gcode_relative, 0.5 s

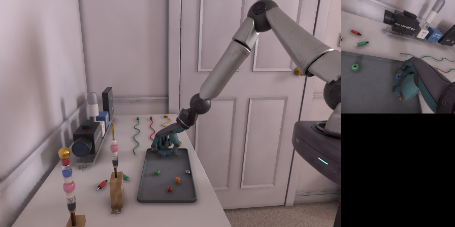R 535 -205 7, 9 24 -97, 94 -34 0, 3, tips 18 33 106, 19 59 108, 6 43 66, -9 41 58, -21 40 53. Base. Camera 507 572 401, 1 -96 -28, -100 -1 0

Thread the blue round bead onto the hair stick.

G91 G1 X21.9 Y44.4 Z88.1 A0.0 B0.0 C8.4 S0.0
M100 (middle) 0.0 1.0 -1.4
M100 (ring) -0.9 1.2 -1.0
M100 (little) -0.4 0.9 -0.7
